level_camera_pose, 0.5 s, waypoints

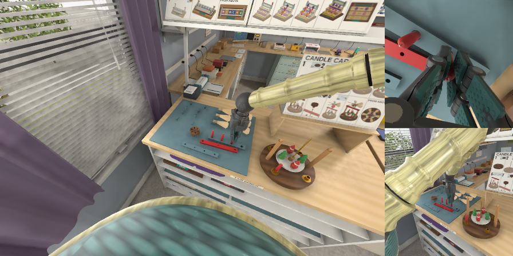R 231 576 488, 0 100 1, 99 0 -14, 8. Camera 661, 0 72 69, 100 0 0
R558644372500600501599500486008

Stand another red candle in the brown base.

R566628359500600501599500484000
